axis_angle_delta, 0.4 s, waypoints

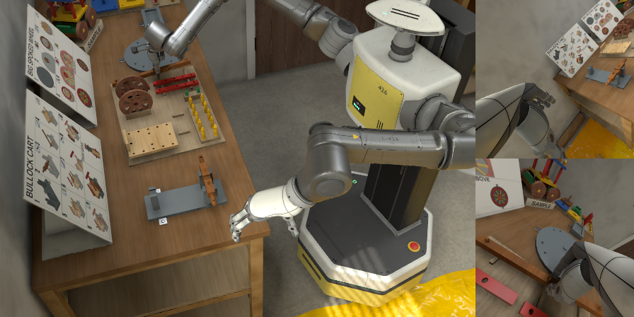R 601 -629 49, 1 4 -100, -18 -98 -4, 1, tips 16 38 134, 17 63 135, 7 47 75, -11 44 67. L 689 319 293, 0 0 -100, -86 52 0, 104, tips 9 10 133, 25 -112 135, 7 -113 135, -11 -113 131. Base. Camera 996 826 1174, -29 -60 -74, -88 47 -3

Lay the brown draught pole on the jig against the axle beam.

right position: 0.5 2.6 8.0; rotation: -0.76 -0.01 -0.65 0.8; gripper: 0.0; thumb: 0.5 3.7 -1.8; index: 0.7 -3.7 -2.1; middle: 0.0 0.0 -0.5; ring: 0.0 0.1 -0.5
left position: 0.0 0.0 0.0
base: 0.0 0.0 0.0
